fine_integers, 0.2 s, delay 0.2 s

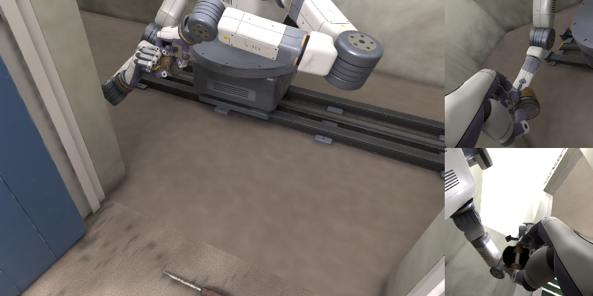R 395 120 328, -72 70 3, 1 -2 100, 21, tips 7 19 123, 16 67 125, 6 45 63, -10 43 56, -22 41 51. L 394 151 343, 12 -27 -96, -4 96 -28, 6, tips 17 -33 106, 18 -64 108, 6 -43 74, -10 -40 66, -21 -39 60. Base. Camera 744 891 746, -42 -61 -67, -82 57 1
39518,11963,32843,7347,-17242,-17769,2147,717,1946,12323,1575,6664,12483,635,4522,6261,-999,4328,5560,-2172,4135,5082,39395,15088,34283,-922,29961,-4174,582,1731,-3252,10618,1760,-6353,10804,646,-4315,7403,-962,-3987,6587,-2103,-3893,5980,0,0,0

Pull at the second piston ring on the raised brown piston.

39531,11789,33120,7418,-17151,-17866,688,1564,6456,10544,2212,2815,10582,637,4441,6318,-1013,4358,5539,-2131,4135,5081,39491,15888,33667,-939,29979,-4065,272,1731,-3260,10618,1760,-5753,10804,570,-4312,7443,-967,-3977,6576,-2081,-3890,5985,-1,-1,2
